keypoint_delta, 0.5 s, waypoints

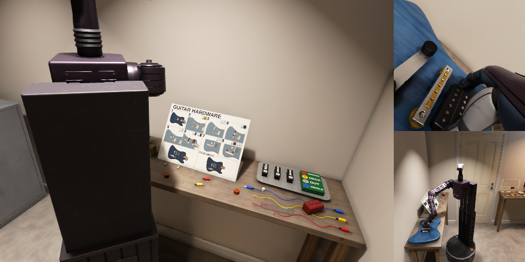R -409 594 1093, 0 100 0, 33 0 95, 67, tips 13 1 106, 20 80 106, 5 81 106, -8 36 47, -18 35 42. Base. Camera 657, 3 44 90, 100 -7 0

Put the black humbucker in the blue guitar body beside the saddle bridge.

R501480501494500487501501510t500490498i501507498m500504500r500500501l500500500 B500500500
